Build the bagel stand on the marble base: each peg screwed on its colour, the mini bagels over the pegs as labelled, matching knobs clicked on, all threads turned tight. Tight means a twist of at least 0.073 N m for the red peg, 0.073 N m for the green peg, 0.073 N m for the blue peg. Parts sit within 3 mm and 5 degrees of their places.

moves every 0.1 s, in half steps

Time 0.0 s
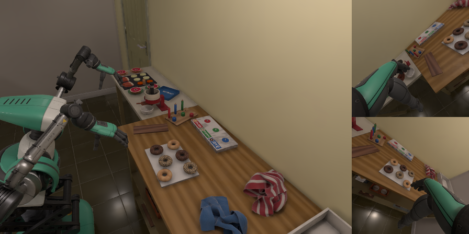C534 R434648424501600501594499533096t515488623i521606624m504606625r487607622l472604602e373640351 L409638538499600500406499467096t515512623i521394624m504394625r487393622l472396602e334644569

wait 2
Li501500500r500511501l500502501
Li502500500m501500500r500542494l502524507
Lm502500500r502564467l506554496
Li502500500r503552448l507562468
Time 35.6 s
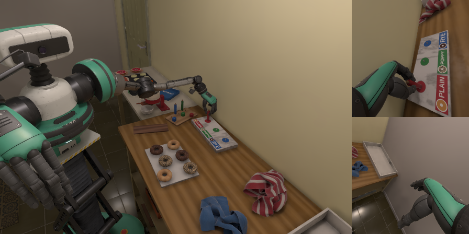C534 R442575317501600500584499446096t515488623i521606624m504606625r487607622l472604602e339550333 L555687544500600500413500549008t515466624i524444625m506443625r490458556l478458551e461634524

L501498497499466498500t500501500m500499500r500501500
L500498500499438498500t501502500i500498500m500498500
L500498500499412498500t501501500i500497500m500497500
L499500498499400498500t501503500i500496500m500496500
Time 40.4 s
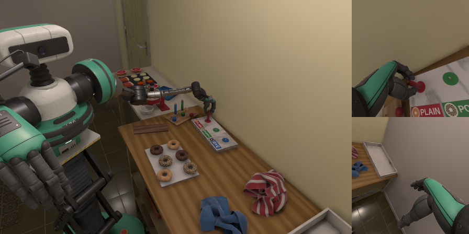C534 R442575317501600500584499446096t515488623i521606624m504606625r487607622l472604602e339550333 L555687544500600499419499442019t515471624i524438625m506437625r490459557l478459551e450645524

L501500502502396499500l500501504
L501500502500396500500t500499500i500499500l500501503
L498498501500400500500r500500502l501500502
L497498499501432502500r500500502
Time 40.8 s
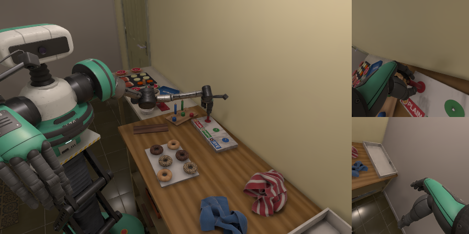C534 R442575317501600500584499446096t515488623i521606624m504606625r487607622l472604602e339550333 L555687544501600499486499401019t515470625i524436625m506437625r490460563l478461556e464644512

Lr500500502
L498500501501494502500r500500502l500500502
Lr500500502
Ll500500502
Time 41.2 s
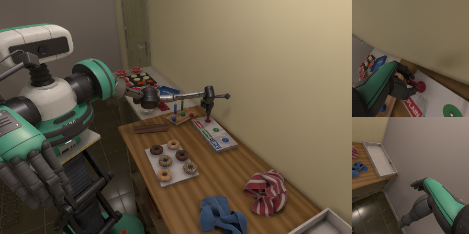C534 R442575317501600500584499446096t515488623i521606624m504606625r487607622l472604602e339550333 L555687544500600500492500400019t515470625i524436625m506437625r490460565l479461558e467642509

Lt500497500i500501500m500502500l500500502
Lt500494500i500504500m500505500
L500500500500502500500
Lt499495500i500504500m500505500
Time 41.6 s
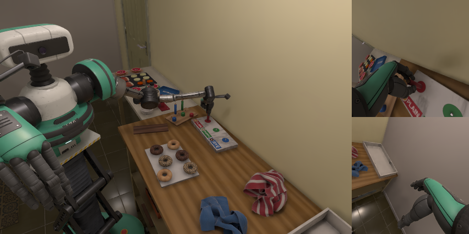C534 R442575317501600500584499446096t515488623i521606624m504606625r487607622l472604602e339550333 L555687544500600500491500400011t516466625i524440625m506440626r490460566l478461560e467642509

L500498500500506500500t499500500i500504501m500500499
L500498500500526500500t500492497i499502499m500503498l501500499
L500500500500552500500t501485495i499505498m499506497r500500497l501500497
L500500500501576502500t502482494i499506497m499508497e438518554
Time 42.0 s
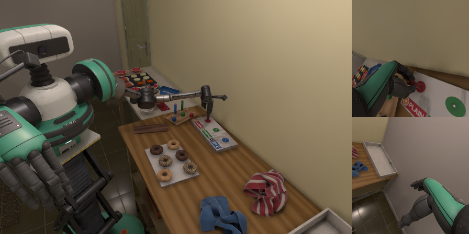C534 R442575317501600500584499446096t515488623i521606624m504606625r487607622l472604602e339550333 L555687544500600500466500406008t515464624i524441625m506441625r490460564l479461558e462644513

L500498500501590502500t501485495i499505498r500500497
L500498500500596500500t501484494i499506498r500500497l500500498
L502498499500596500500t501482493i498507497m500509496r500500497l500500498
L502498499500596500500l500500498
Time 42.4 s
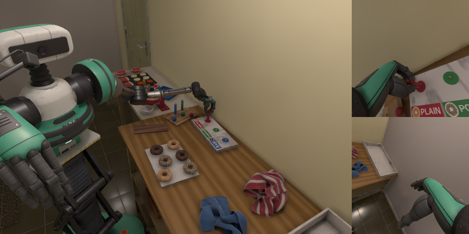C534 R442575318501600500584499446096t515488623i521606624m504606625r487607622l472604602e339550333 L555687544499600500414500449007t516463624i523442625m505441625r490460561l479460555e450645524

L502498499500596500500r500500497l501499498
L502498499500596500500l501499498
L502498499501596502500t501481493r500499497l500499498
L502498499499594503500
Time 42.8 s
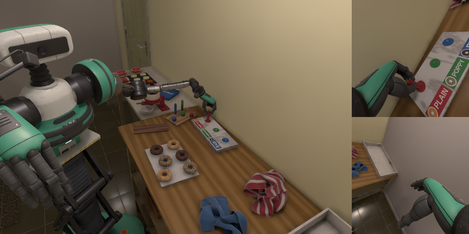C534 R442575318501600500584499446096t515488623i521606624m504606625r487607622l472604602e339550333 L555687544499600501401499516007t516464624i523442624m505442625r490460558l479459553e450640529

L502500499499590503500
L502500499498564501500r499499499l500499498
L501498497500530500500
hold
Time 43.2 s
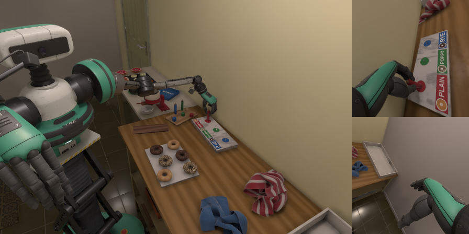C534 R442575317501600500584499446096t515488623i521606624m504606625r487607622l472604602e339550333 L555687544500600501414500551007t516464624i523442624m506442625r490459557l478458551e460632526

Lt500481492r500498499
Lt500482493i499506498m500507497r500499499
Lt500492498i500503500m500503499
L501498497498498501500t500501500i500499500m500499500r500501501
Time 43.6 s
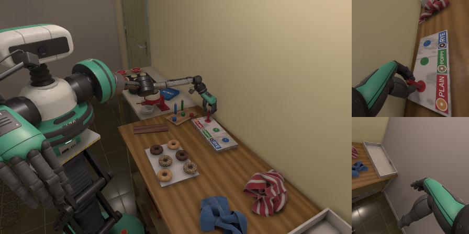C534 R442575317501600500584499446096t515488623i521606624m504606625r487607622l472604602e339550333 L555687545500600501414500551008t516465625i523441625m505442625r490458556l478458551e460632526

L501500497498486501500t500501500r500501501
L501500497500472500500t500501500i500498500m500498500
L499500498500448500500t500501500i500497500m500497500
L499500496500422500500t500501499i500497500m500497500e445540512
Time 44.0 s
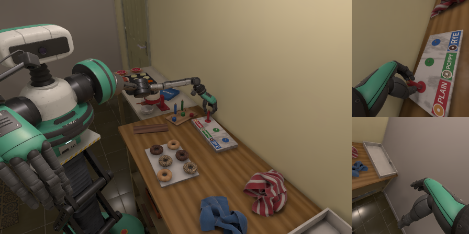C534 R442575317501600500584499446096t515488623i521606624m504606625r487607622l472604602e339550333 L555687544500600500405500532013t516468625i523440625m505440625r490459557l478458551e454636528

L499500496499406498500t500501499i500499500
L501498497499402498500t500503500r500500501l500501501e473536490
L502500499499400498500t500502500i500500501m500499500r500501504l500501503
L502500499499398498500t499501500i500499500l500502506
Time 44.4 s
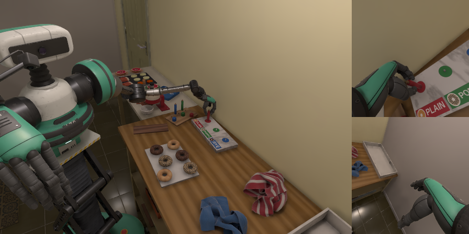C534 R442575317501600500584499446096t515488623i521606624m504606625r487607622l472604602e339550333 L555687544500600500410500456017t516470624i523438625m506437625r490459559l478459553e448643527

L500500500500398500500i500498500m501499500r500501507
L500500500500396500500l500501502
L500502500500394500500r500500504l501500502
L498500501502394499500
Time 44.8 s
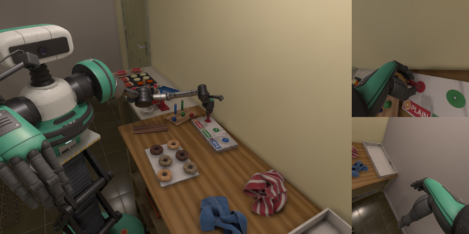C534 R442575317501600500584499446096t515488623i521606624m504606625r487607622l472604602e339550333 L555687544501600499465499406018t515470624i523436625m506437625r490460565l478461557e458645518

L498498501503418501500r500500501
L497498499501458502500l500500502
hold
hold
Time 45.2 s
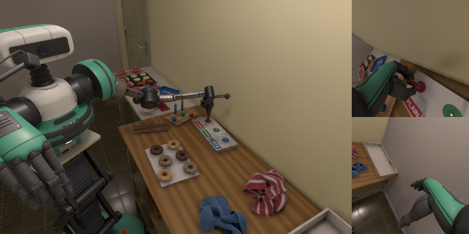C534 R442575317501600500584499446096t515488623i521606624m504606625r487607622l472604602e339550333 L555687544501600500492500400018t515470624i523436625m506437625r490460566l479461559e467642510

hold
hold
L502500499t500498500i500501500m500502500
L502500499500502500500t500496500i500503500m500504500
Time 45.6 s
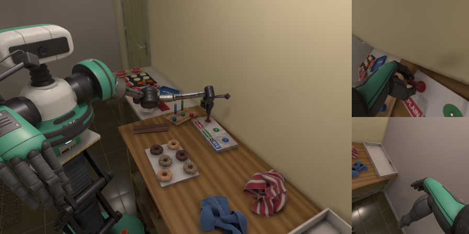C534 R442575317501600500584499446096t515488623i521606624m504606625r487607622l472604602e339550333 L555687544500600500492500400018t515470624i523436625m506437625r490460566l478461559e467642510

Lt500496500
L500500500500506500500t500496500i500503500m500504500
L500500500501528502500t500496500i500504500m500499500
L500500500501554502500t500501500m500499500
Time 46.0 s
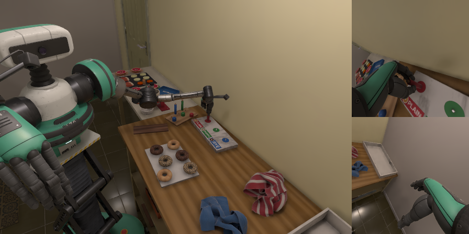C534 R442575317501600500584499446096t515488623i521606624m504606625r487607622l472604602e339550333 L555687544500600500478500403011t515466625i524440625m506439625r490460566l478461559e465642512

L500500500500578500500t500497499i500500499m500502499e437516557
L500498500498590501500t501491497i499502499m499506498r500499498l500500499
L499498498498596501500t501483495i499506498m499509497r500500497l501500497
L499498498500598500500t501481493i499508497m499510496
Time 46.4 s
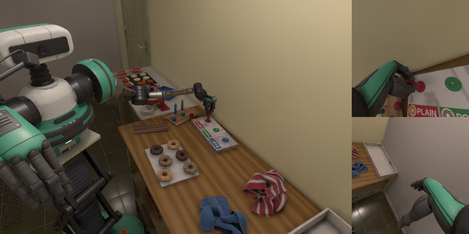C534 R442575318501600500584499446096t515488623i521606624m504606625r487607622l472604602e339550333 L555688544499600500423499436008t516464624i523441625m506440625r490460564l479461557e452645523

L500498500500598500500i499508497r500500497
L503498501500596500500r500500497l501500498
L503498501500596500500m500510496l500500498
L502498499501596502500t500482493i499506498r500500497l500500498
